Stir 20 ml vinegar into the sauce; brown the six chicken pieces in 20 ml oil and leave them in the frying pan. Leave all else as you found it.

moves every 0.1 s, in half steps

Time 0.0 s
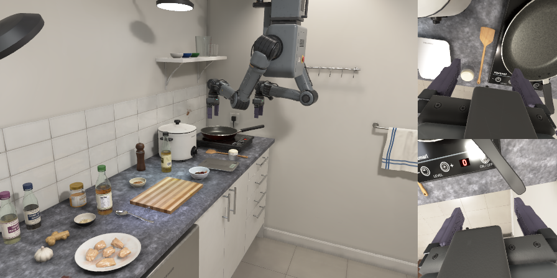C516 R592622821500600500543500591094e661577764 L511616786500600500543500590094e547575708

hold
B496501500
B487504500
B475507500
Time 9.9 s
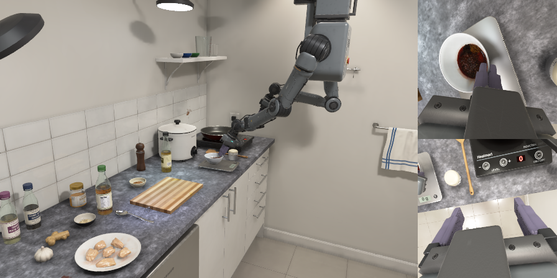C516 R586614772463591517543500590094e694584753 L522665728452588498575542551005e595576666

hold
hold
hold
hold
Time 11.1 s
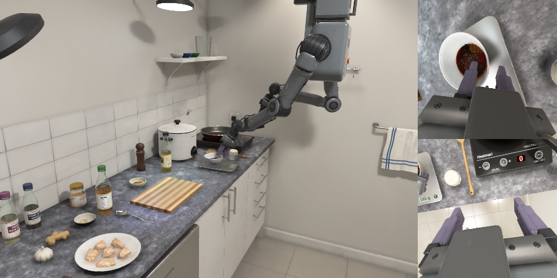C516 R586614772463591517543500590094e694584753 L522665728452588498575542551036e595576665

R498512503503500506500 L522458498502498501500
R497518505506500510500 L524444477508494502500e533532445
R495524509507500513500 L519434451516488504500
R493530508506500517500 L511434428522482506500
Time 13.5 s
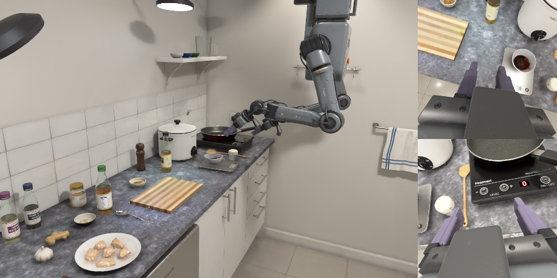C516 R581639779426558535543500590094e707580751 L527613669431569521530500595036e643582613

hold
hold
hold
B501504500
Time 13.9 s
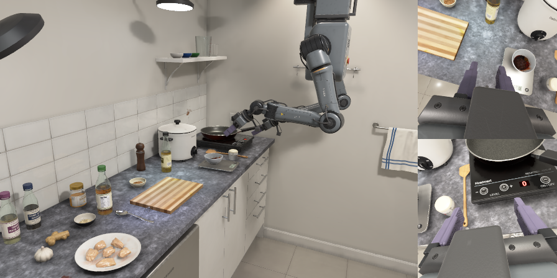C516 R581639779426558535543500590094e707580751 L527613669431569521530500595036e643582613

B502509500
B502514500
B503519500
B504523500
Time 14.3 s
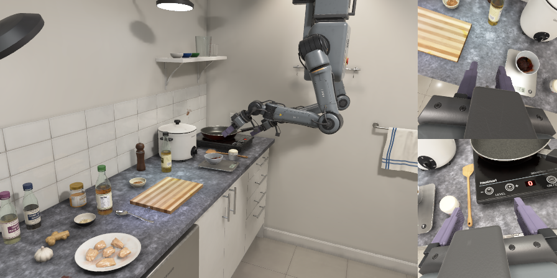C516 R578639775426558535543500591094e704580746 L524613664431569521530500595036e640582609

B505528500
B505532500
B505537500
R500500500 B506541500
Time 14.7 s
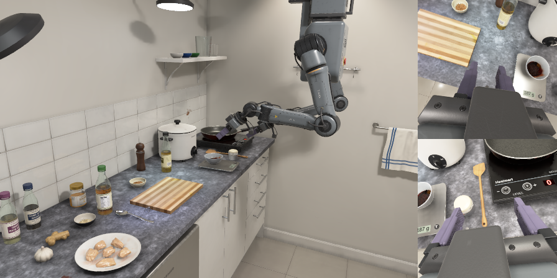C516 R570639763426558535542500591094e696580735 L516613652431569521530500595036e632582597

B507544500
L498500499 B508548500
B508552500
B508555500
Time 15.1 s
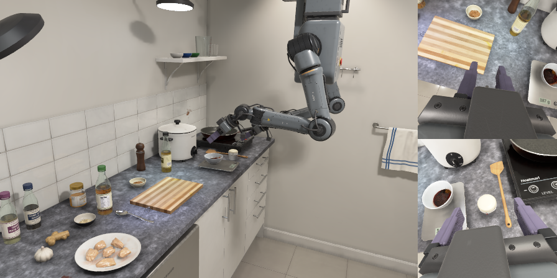C516 R560639748426558535543500591094e684580717 L505613637431569521530500595036e620582579

B509558500
B510561500
B510563500
B510565500
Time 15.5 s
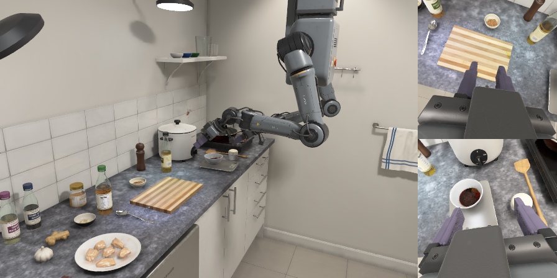C516 R542639723426558535542500591094e668580694 L488613612431569521530500595036e605582557

B511568500
B511570500
B511570500
B511571500
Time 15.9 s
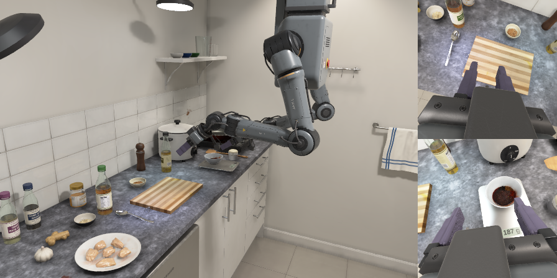C516 R527639700426558535542500591094e651580669 L473613589431569521530500595036e587582531

B511572500
B511573500
B511573501
B511572501
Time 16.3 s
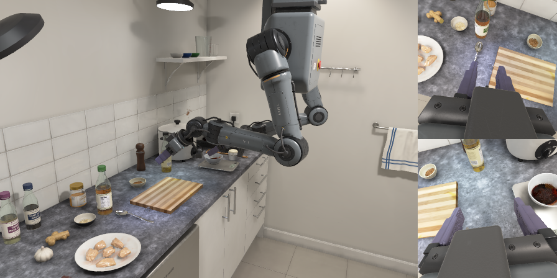C516 R507639670426558535542500591094e633580641 L452613559431569521530500595036e569582504

B511571500
B512571500
B511570500
B511568500
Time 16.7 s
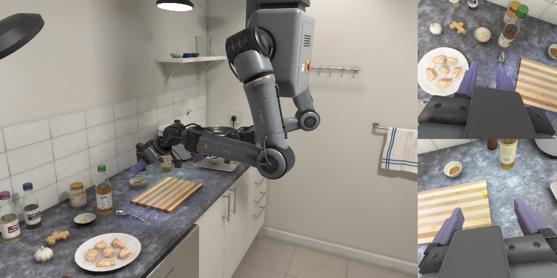C516 R488639643426558535542500591094e614580615 L434613532431569521530500595036e551582477

B510565500
B510563500
B510561500
B509559500
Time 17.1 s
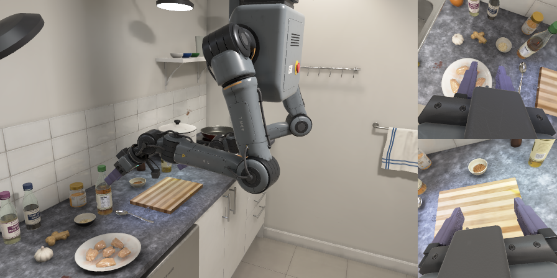C516 R473639619426558535542500591094e598580591 L418613508431569521530500595036e535582453

B508556500
B508552500
B508548500
B507545500
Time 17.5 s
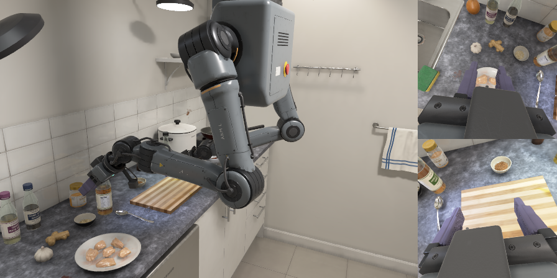C516 R461639602426558535542500591094e585580571 L406613491431569521530500595036e522582434

B506541500
B506537500
B505533500
B505528500
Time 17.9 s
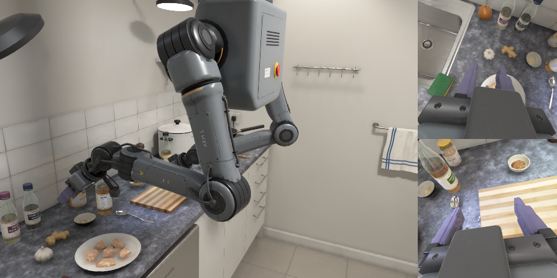C516 R450639585426558535542500591094e576580557 L395613475431569521530500595036e512582419

B504524500
B503519500
B502514500
B501509500
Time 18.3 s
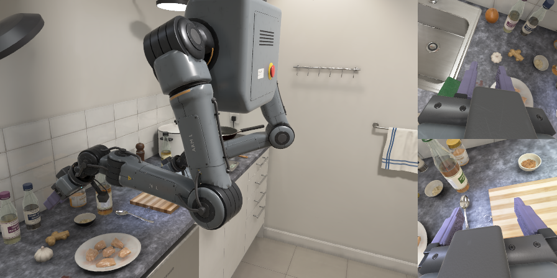C516 R445639578426558535542500591094e571580550 L391613468431569521530500595036e507582412

B501505500
hold
hold
hold
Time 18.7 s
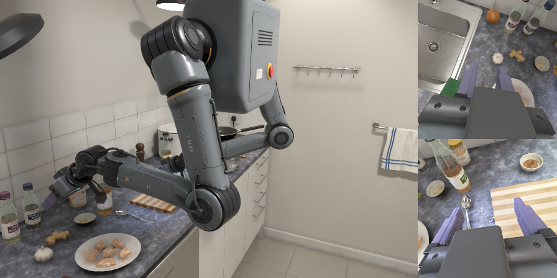C516 R444639577426558535542500591094e570580549 L390613466431569521530500595036e506582411

hold
R497500498 L501500503
R476502489501500503500 L509506517497506494500
R453506478503500506500 L515512534493510484500
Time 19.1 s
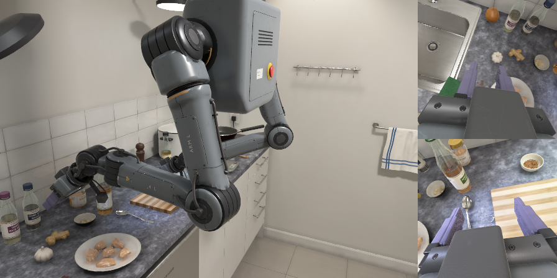C516 R442640576426557535542500591094e568581548 L391613468433571522532500595036e506582411

R428506469506498510500 L518516545489512478500
R415508463505498512500 L523518550488516477500
R408510460505498512500 L524518550489518475500
R408514460505500512500 L524518550489516475500
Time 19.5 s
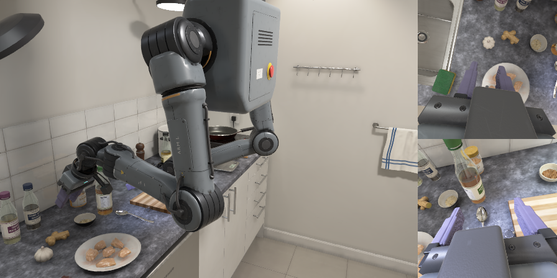C516 R424642568421549536541500591094e552586543 L396617478448583522542502591036e496585415

R409524474504500509500 L527518554489516475500
R416536490503498506500 L524516550490516476500
R434538507 L524514548491514479500
R455536514500500500500 L521512540492512482500
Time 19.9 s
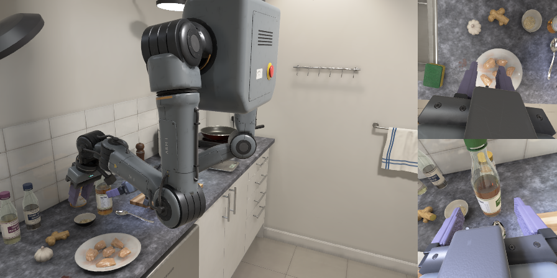C516 R407647565418544537541500591094e533587540 L400620488464591521552501586036e486587421

R478522511 L512508520495508488500
R495508504
R503502499
hold
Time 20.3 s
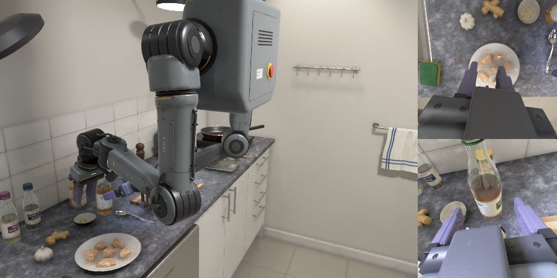C516 R403651567418544537541500591094e528587540 L403622492472594519556500583036e485587424

R497502501
R481512510
R461520517
R445526524
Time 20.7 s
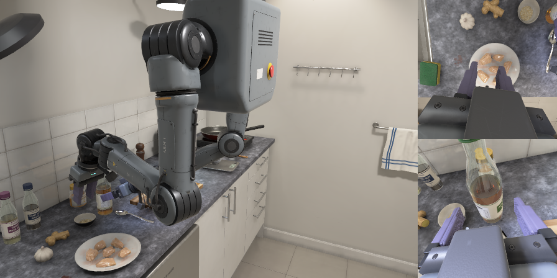C516 R400653568418544537541500591094e522586541 L403622492472594519556500583036e485587424

R440532528
R446530527
R454524520
R475514511
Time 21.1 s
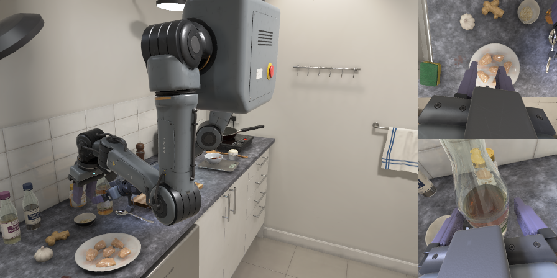C516 R387660574418544537541500591094e502580544 L402622492472594519556500583036e485587424

hold
R504504500
hold
R500500500500500500460 L500500500500500500516
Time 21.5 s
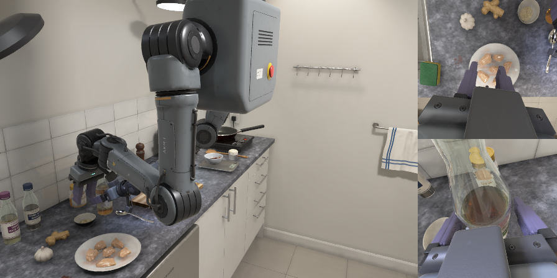C516 R386661575418544537541500591094e500579544 L402622492472594519556500583036e485587424

R500500500500500500460 L500500500
R500502500500500500460
R500500500
R500498500500500500460
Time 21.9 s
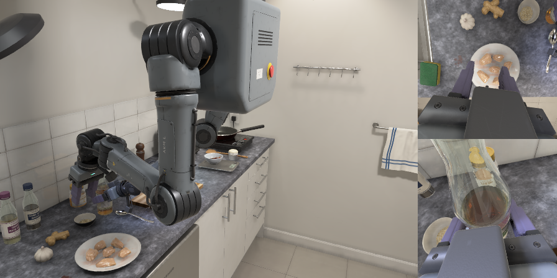C516 R386661575418544537541500591068e499579544 L402622492472594519556500583052e485587424

R500500500500500500460
R500498500500500500490 L500498500499502502500
R500490500500500500490 L499494502494512506500
R500480500502500501490 L499486502490526510500
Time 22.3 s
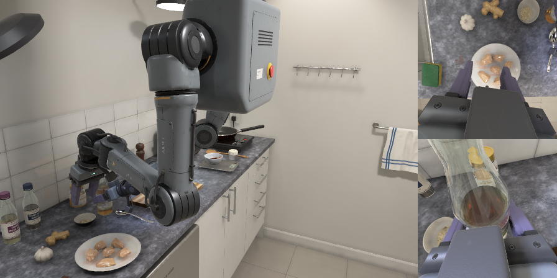C516 R387660575418544537541500591068e501580544 L402621492470594519559502581052e483587422

R498466499 L497476505483546513500
R500460496501498503500 L496468507478562519500
R503456486506494506500 L497462510475572525500
R506460478509492508500 L498460512474576526500
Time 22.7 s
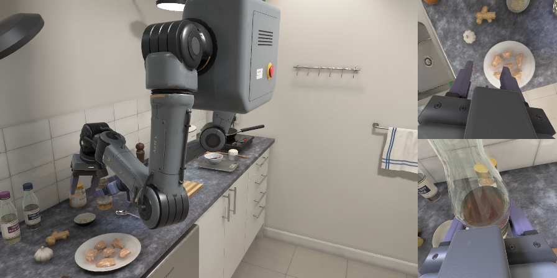C516 R387654574417543536540500592068e509583544 L402616493466592518582520553052e478586416

R506468473510490510500 L502462524472578525500
R506472473512488511500 L507464536470580524500
R508476474512490511500 L510466543471580523500
R509478473510490510500 L517466551472582521500
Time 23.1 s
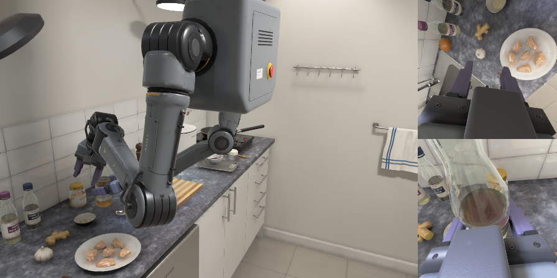C516 R389647567411532532532494595068e515585544 L403606500459589521588544483052e471585416

R508478470510488510500 L521468560472580521500
R507478472510488510500 L523470566471580523500
R507480472510490510500 L527474575469580522500
R510480471510490510500 L533478583469580519500
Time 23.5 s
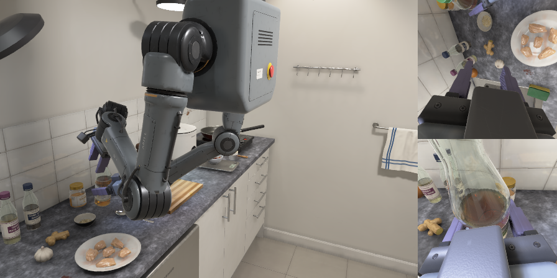C516 R391643560406523527525488596068e520586544 L409600515459587526551546427052e467586426

R510478471512490511500 L535478584471574518500
R509478473512488511500 L532480578474566517500
R508478470510488510500 L524486559479552513500
R507478472510490510500 L516490541486536508500
